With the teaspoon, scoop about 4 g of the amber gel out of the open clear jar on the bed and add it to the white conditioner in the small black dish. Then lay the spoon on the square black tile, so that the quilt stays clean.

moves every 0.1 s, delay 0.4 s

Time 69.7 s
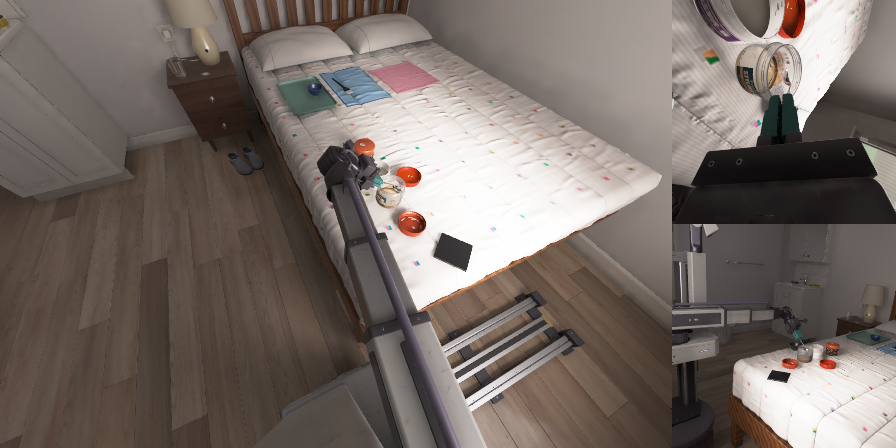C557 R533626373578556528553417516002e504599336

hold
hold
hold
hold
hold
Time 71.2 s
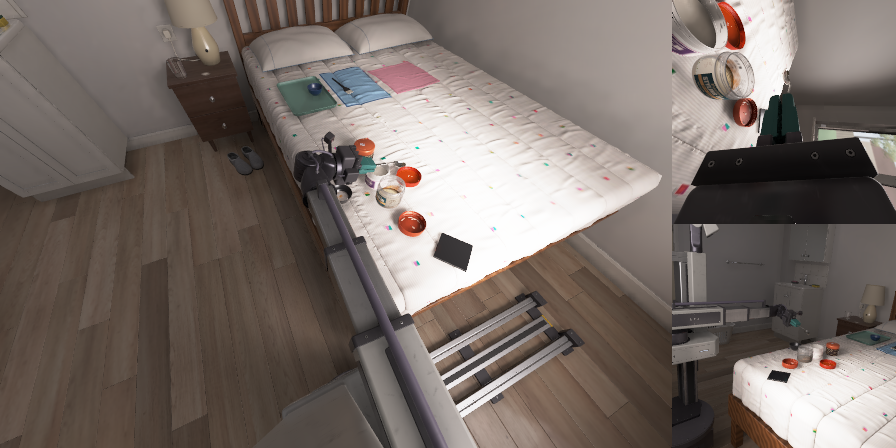C557 R527611371591525533524403506002e491599332

R475507483498479504500
R473508481498476504500
R472509481497474504500
R473509482496473504500
R475509484496473504500
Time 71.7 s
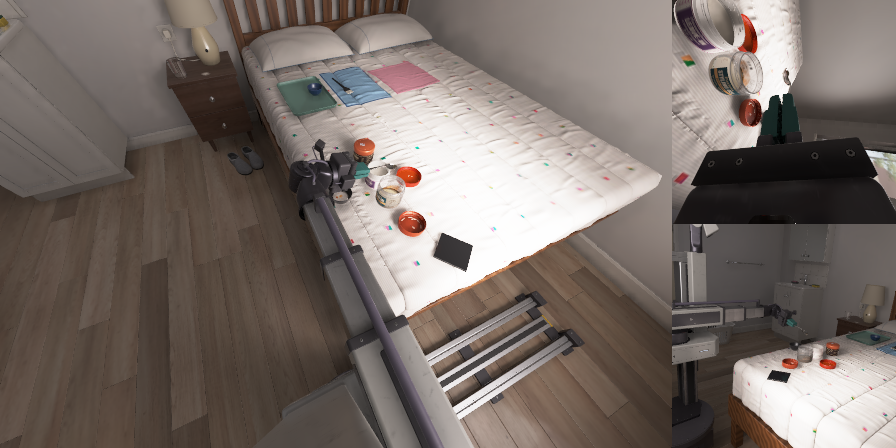C557 R520612367584528547525404512002e489599323

R476510486496473504500
R477511489495474504500
R478512491494474504500
R479513494493474504500
R481514496492475504500
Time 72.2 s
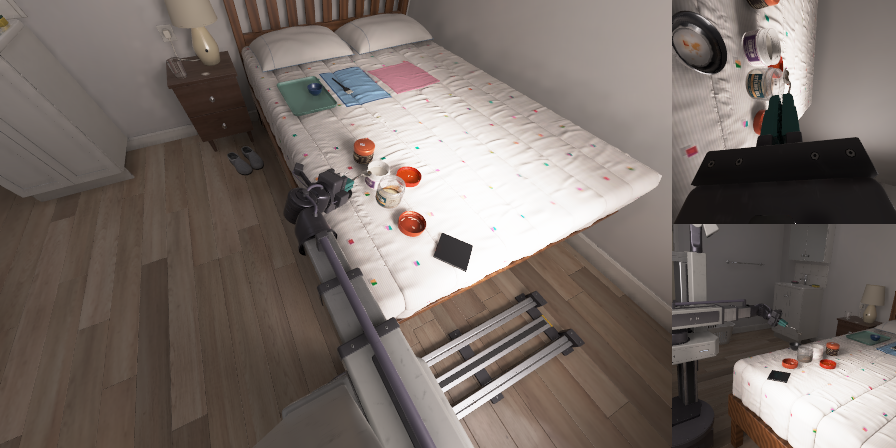C557 R509616360559535573524406526002e491599302

R488516500491484505500
R496518504490495508500
R500519507490507515500
R499519508491515523500
R498515508495525532500
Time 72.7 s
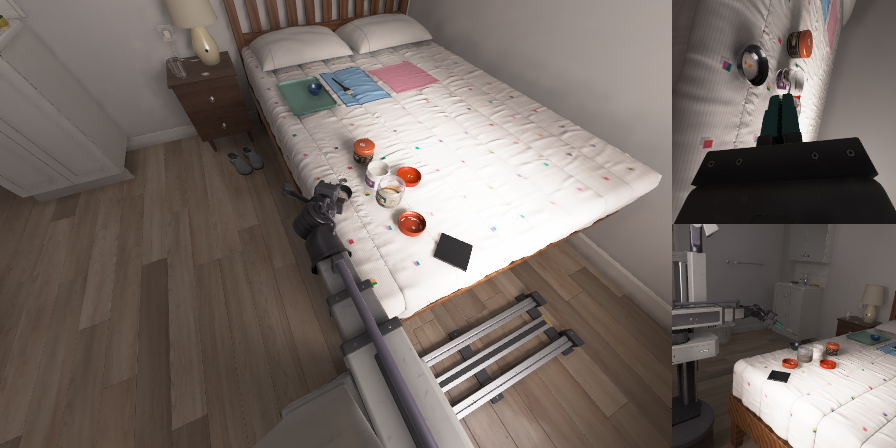C557 R498622356520547586514412545002e498599291

R497512509500534539500
R497507508504541543500
R497504506508544545500
R498500504511544544500
R499499503512542541500
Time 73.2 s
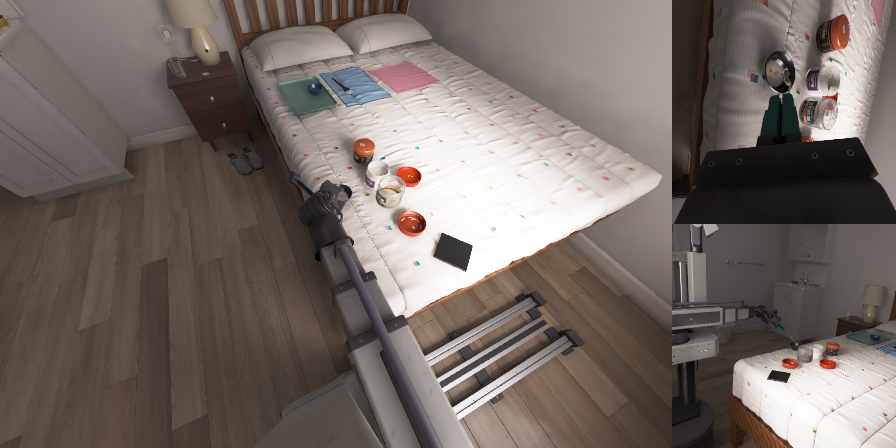C557 R497629358516562577545426551002e499599298

R500498503512538537500
R500498502511532532500
R500499501507520520500
R500500500503509509500
R500500500
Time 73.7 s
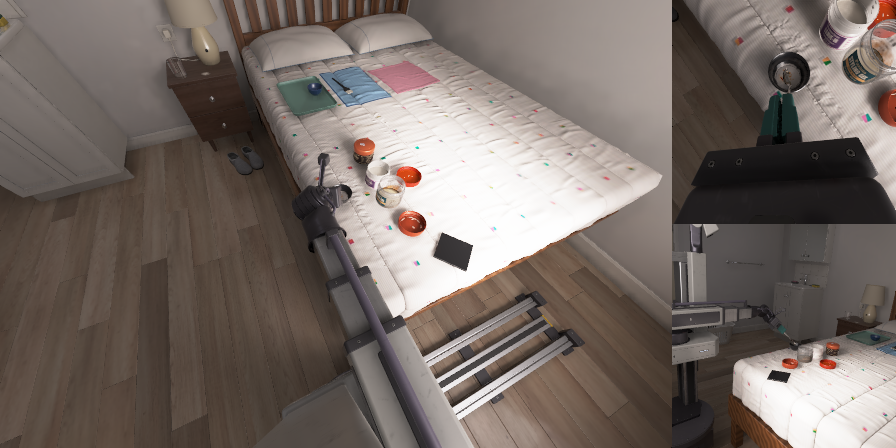C557 R496631361521565573597478491002e495599303

hold
hold
hold
hold
hold
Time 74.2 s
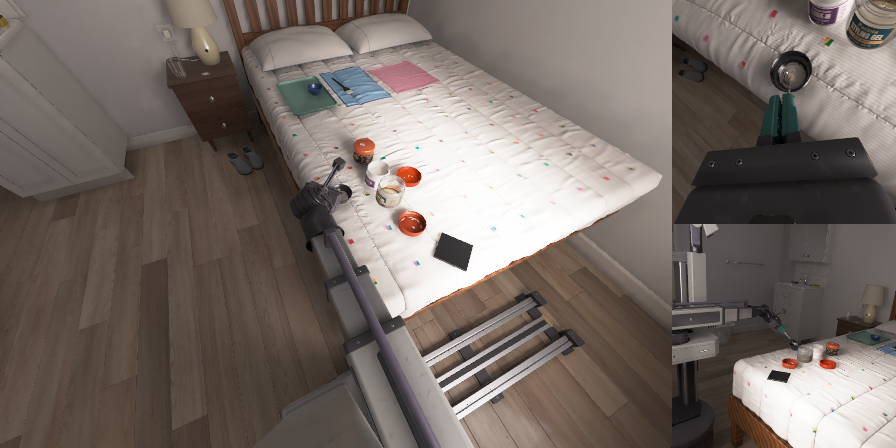C557 R496630362524565572591510461002e494599303

hold
hold
R500496498502497496500
R499491495504493491500
R498484492507488483500
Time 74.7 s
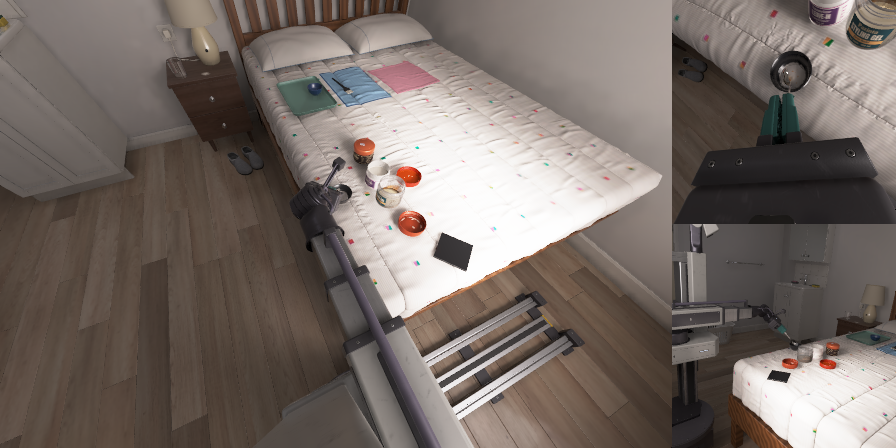C557 R496630362524565572592510461002e494599303

R498480490508485477500
R506475491508483469500
R515473492507482463500
R522478495502482459500
R525486497496483458500
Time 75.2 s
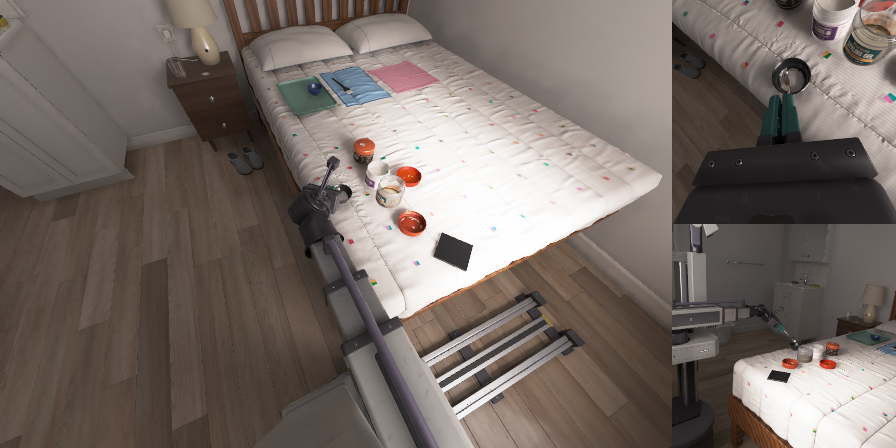C557 R496627360525557578596498471002e494599300

R527493500490484457500
R529497501488486460500
R539499504489493469500
R552500507492502481500
R562506512492509493500
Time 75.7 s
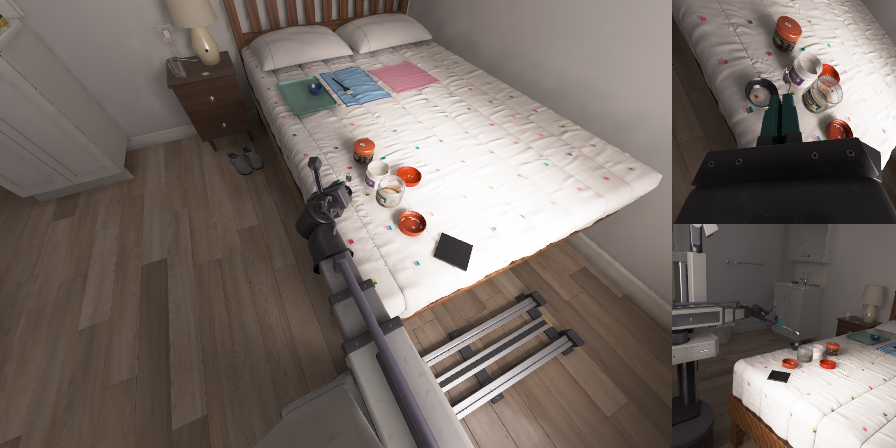C557 R502618357528539587585448495002e498599291

R564515515491514503500
R548527520488516515500
R528534524487516526500
R512534524488515528500
R508529521488513524500
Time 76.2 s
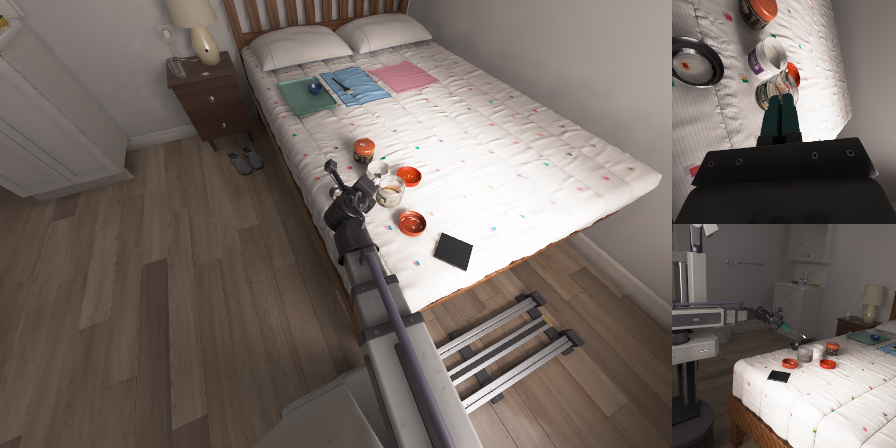C557 R526619360540541582556418513002e511599295

R507523517489508517500
R506517514490506511500
R503510511494516506500
R501504510496530502500
R499501509495534497500
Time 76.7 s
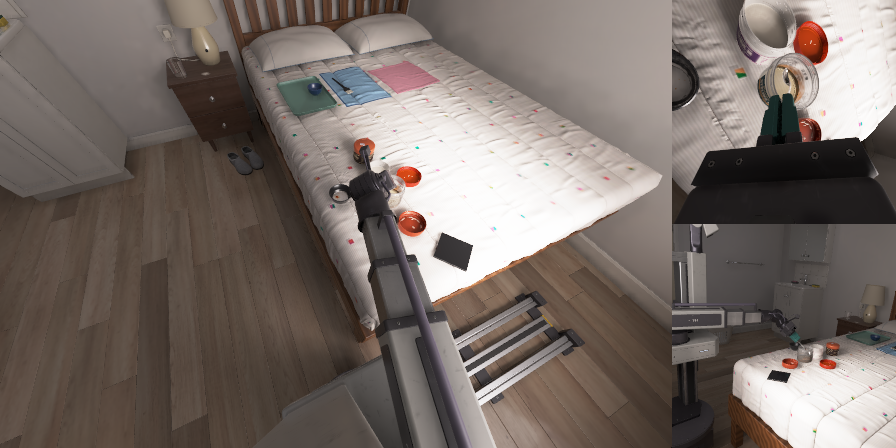C557 R537632370537569562583446510002e522599313

R500500507491528493500
R500501504482513490500
R500502501475500489500
R499501499474491490500
R497497498479488490500
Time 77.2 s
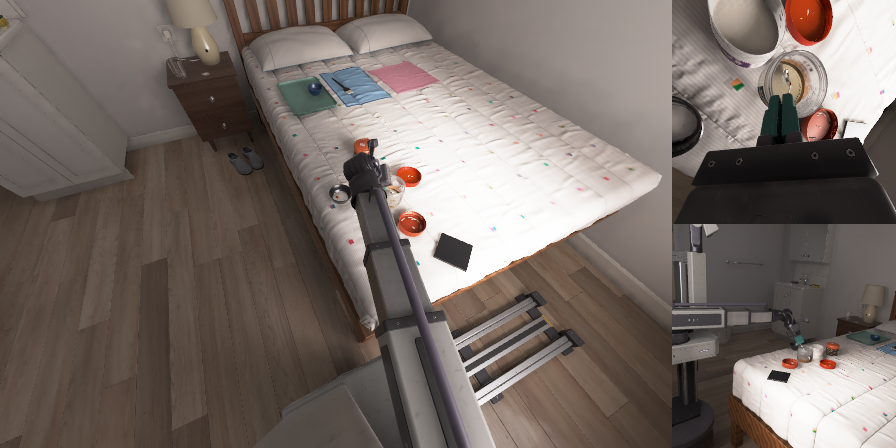C557 R538636375551577539586451485002e519599329

R486476497489492476500
R473450496499496460500
R467433497506499452500
R470432498508500455500
R481452499506500471500
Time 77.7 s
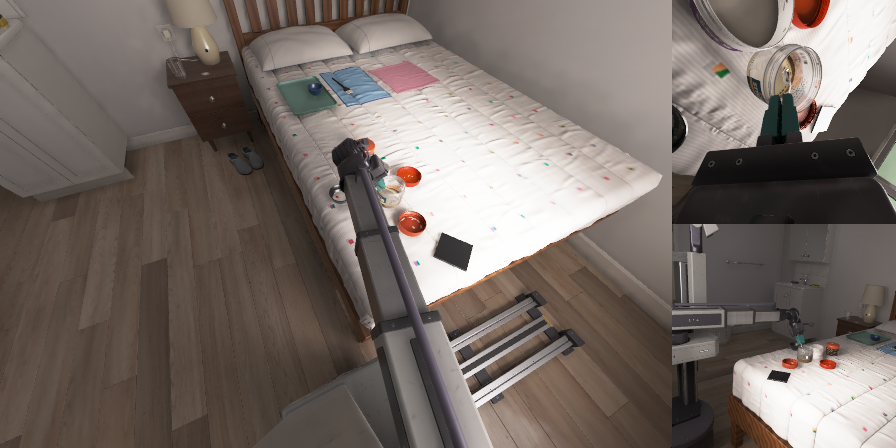C557 R538636375564576516576435508002e512599343

R491476499503500486500
hold
hold
hold
hold
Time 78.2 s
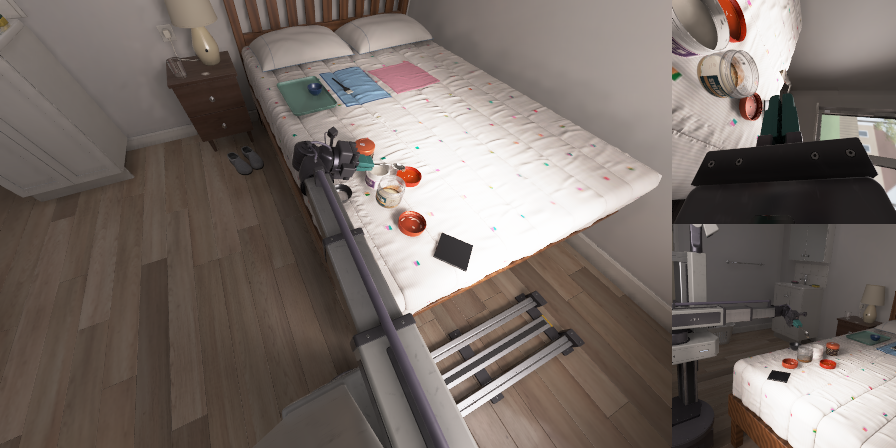C557 R526613374594528520528404504002e489599341

hold
hold
hold
hold
hold
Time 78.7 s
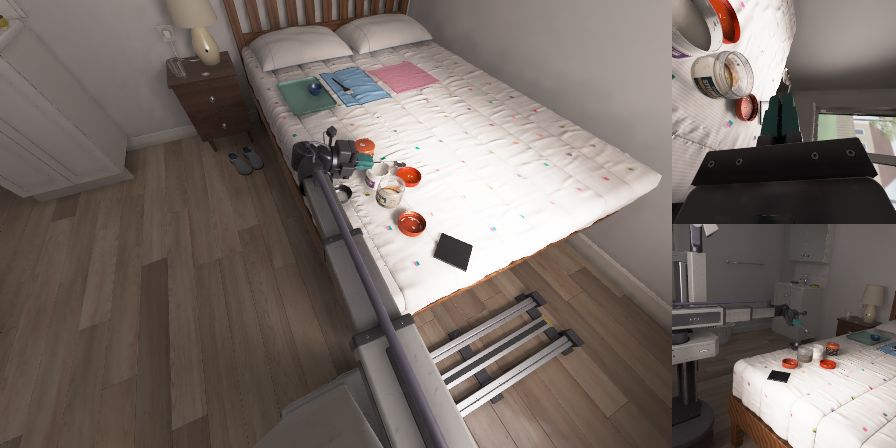C557 R526611374595525520524403503002e488599341

hold
R495501497500496500500
R490503493500492501500
R483504487500486502500
R479506484499482503500
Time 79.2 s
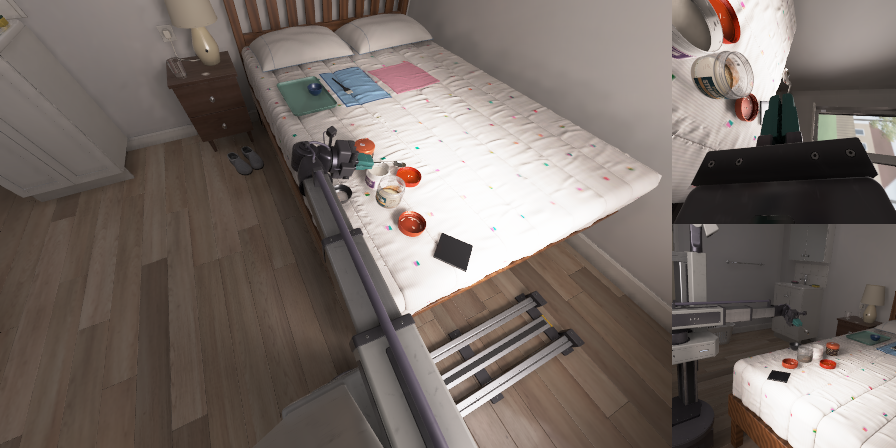C557 R526611374595525520524403503002e488599341

R474507480498477504500
R472508479498473505500
R472509478497471505500
R474509479497470505500
R475509481496470504500
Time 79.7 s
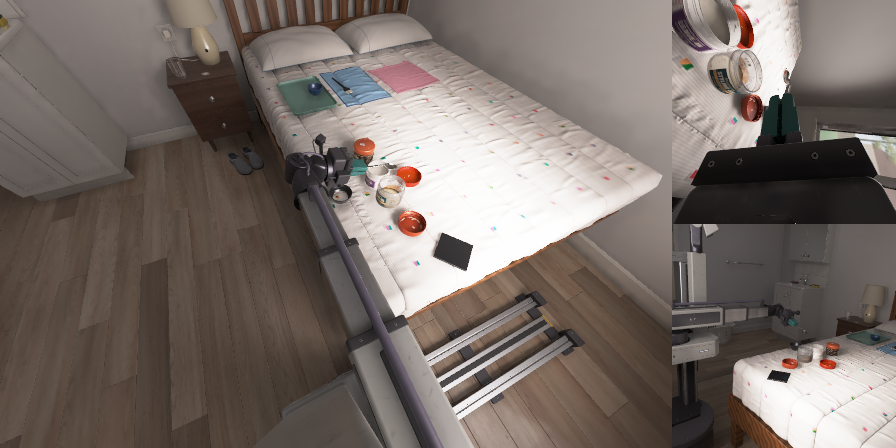C557 R519612369589527537526404509002e486599330

R477509484496470504500
R479510487495470504500
R482512489494470505500
R483513492492470504500
R485514495491472504500
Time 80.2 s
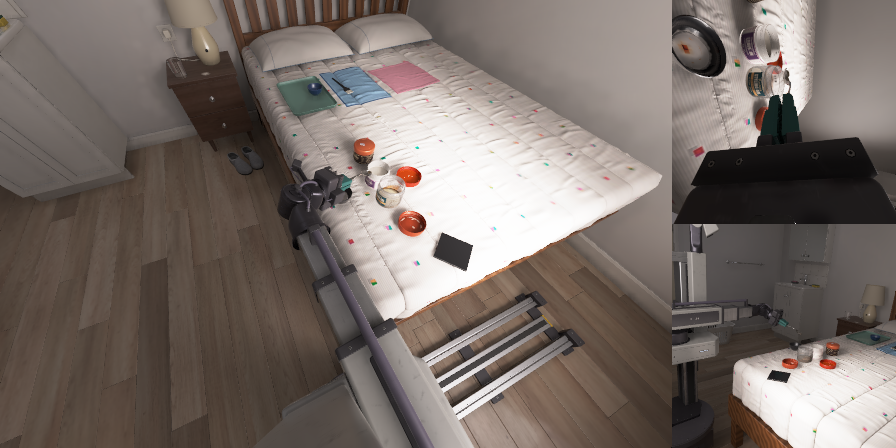C557 R506616360560536571525407526002e487599305

R490516500490482506500
R496518504489494509500
R499519508490506515500
R499517509491516523500
R499515509495526532500
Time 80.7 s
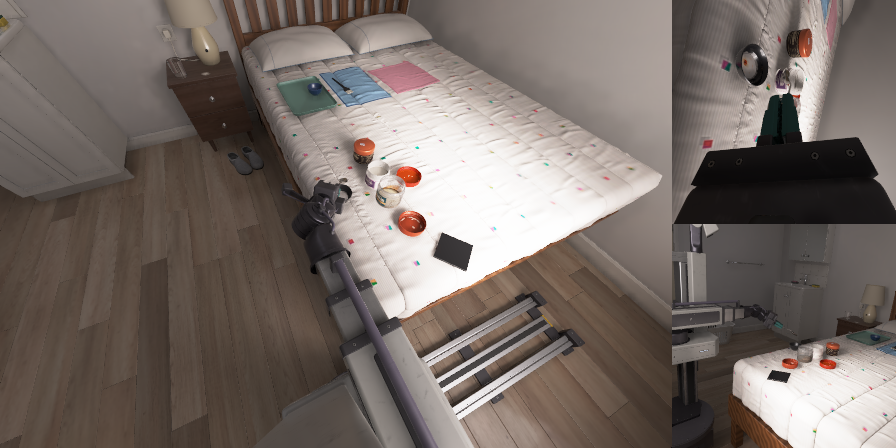C557 R498622356521547586514412545002e497599291

R498512508499534539500
R497508507504540543500
R497504506508543544500
R498500505511544543500
R499499504512543541500
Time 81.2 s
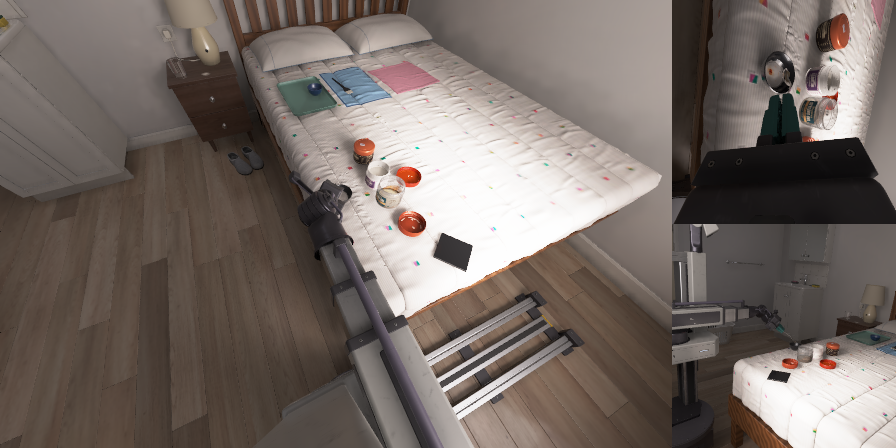C557 R497630359516563576553430548002e499599298

R500499503512539538500
R500499502511533532500
R500499500507520520500
R500499500504509509500
R500500500501502502500
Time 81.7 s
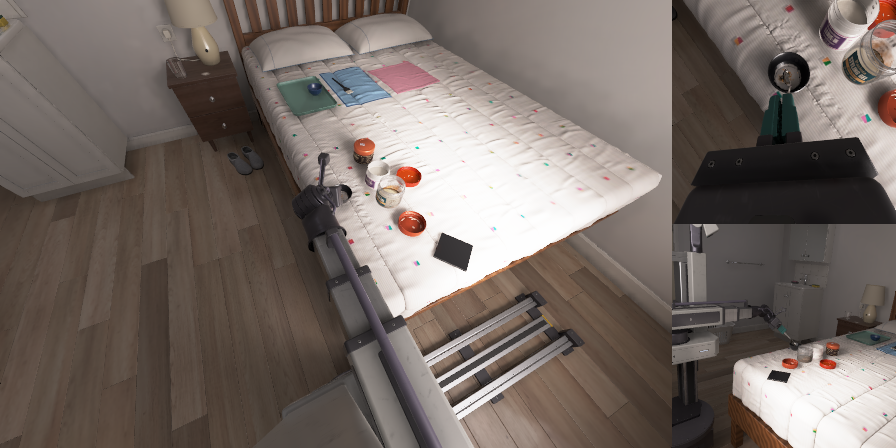C557 R496631362522566572598485484002e495599303

R500500500
hold
hold
hold
hold
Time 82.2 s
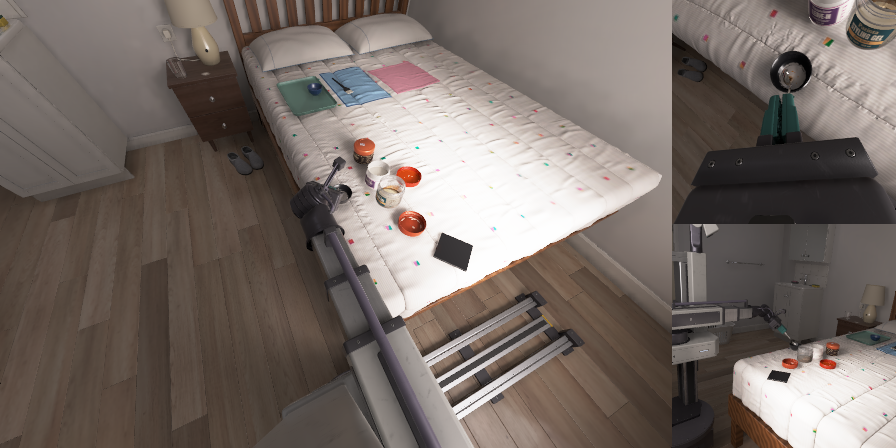C557 R496631362524565572591510461002e494599304

R499496498502497496500
R499491495504493491500
R498485492507488484500
R499480491508485477500
R505475491508484469500
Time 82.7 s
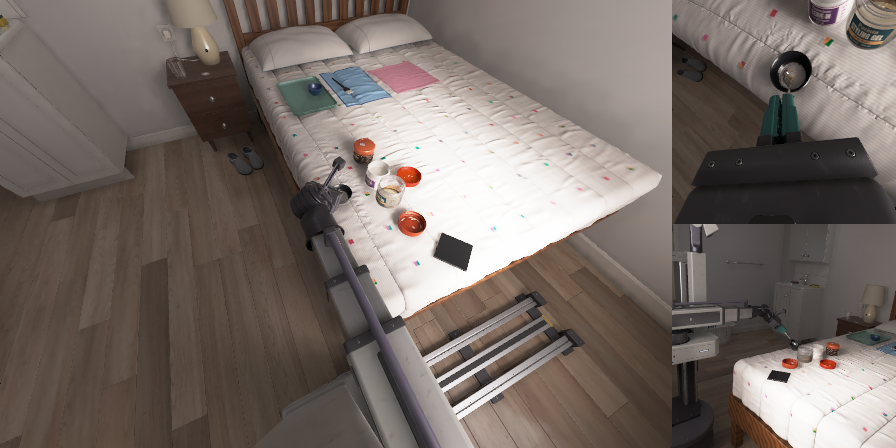C557 R496631362524565572592510461002e494599304

R514473492507484463500
R520478495502484460500
R523485498496485458500
R524493501490486458500
R527497502487489461500
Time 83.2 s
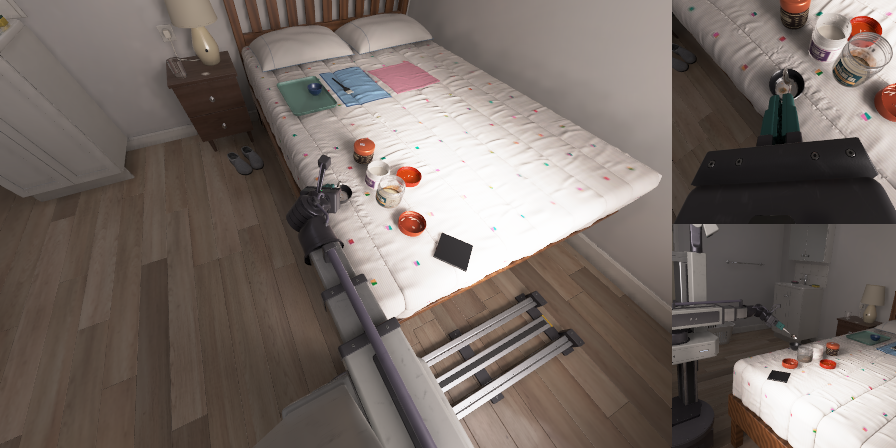C557 R497622358527548583596480481002e494599296

R537499505488497470500
R549500509491506480500
R559507515491514492500
R562515519490519503500
R547527522490520517500
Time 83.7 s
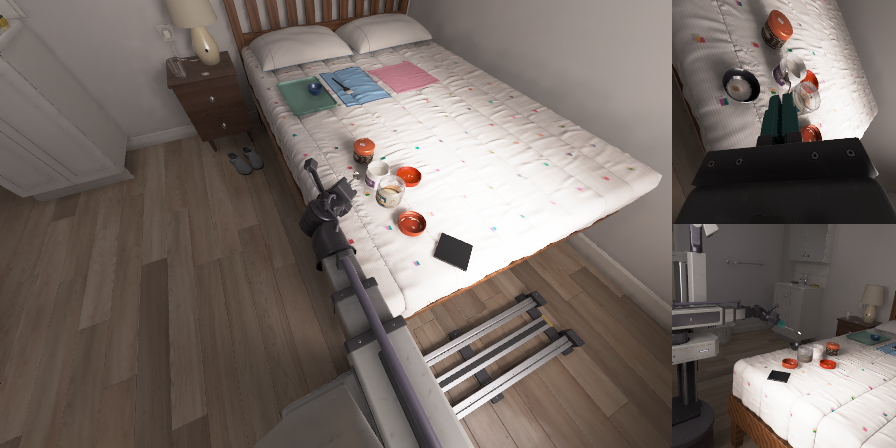C557 R508617358535538586565424507002e500599293

R529534524491518527500
R516535523491516530500
R511530520491513526500
R509523515491508518500
R507517512491506512500
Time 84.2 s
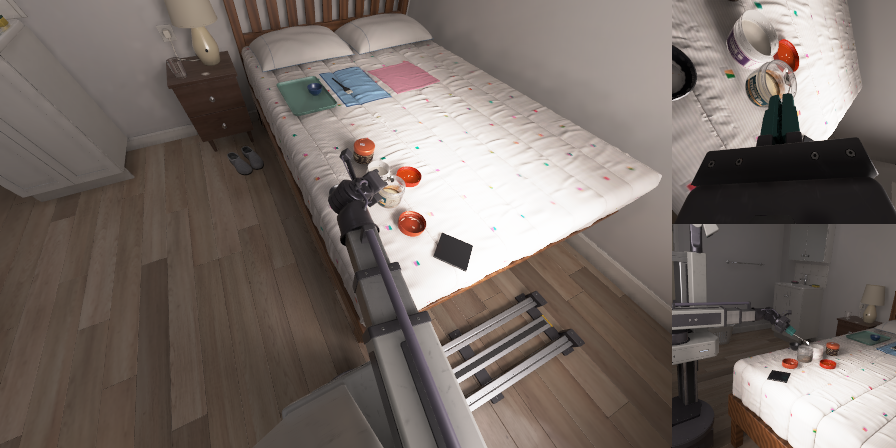C557 R533624366552551568567426504002e512599306

R505510510494516506500
R503504510497530502500
R501501509495534497500
R500501507490528494500
R500502504481513492500
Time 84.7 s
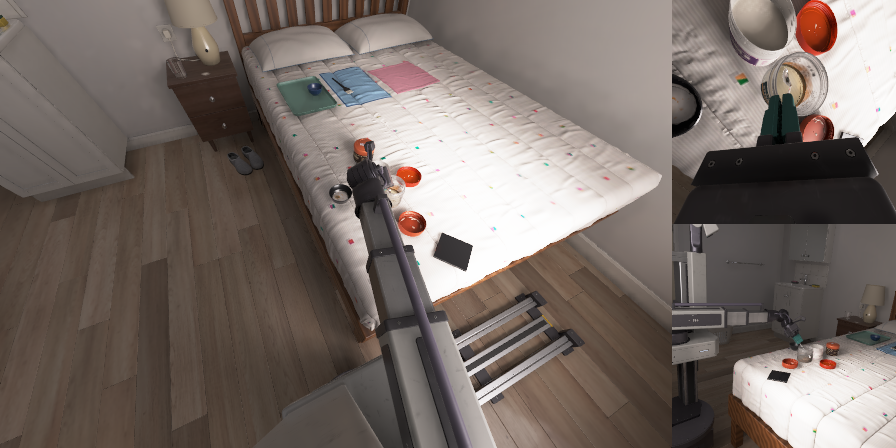C557 R538636374541575551588452499002e520599323

R500502501474500493500
R499501499473491495500
R497497499478488494500
R486477499486492479500
R473452500494496462500
